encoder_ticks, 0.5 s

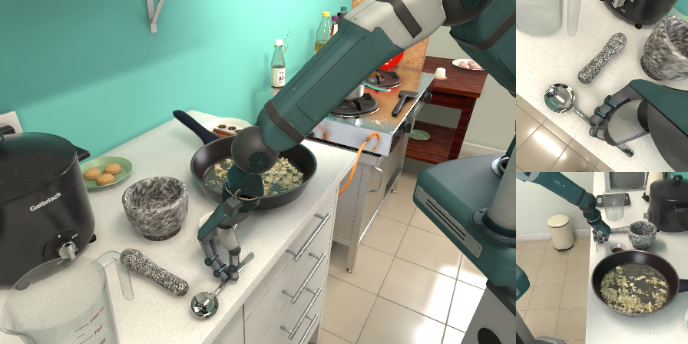R joints -86 43 92 28 43, 63 588 18, -42 -17 -89, 59 70 -41, 0, tips 15 39 124, 24 53 125, 6 54 124. Torso joints 676. Camera -419 647 530, 83 -19 -53, -23 -97 0
1066,2537,3100,2364,2532,0,15,39,124,24,53,125,6,54,124,676

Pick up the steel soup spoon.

1065,2494,3114,2371,2499,0,18,62,114,22,44,120,5,45,119,676
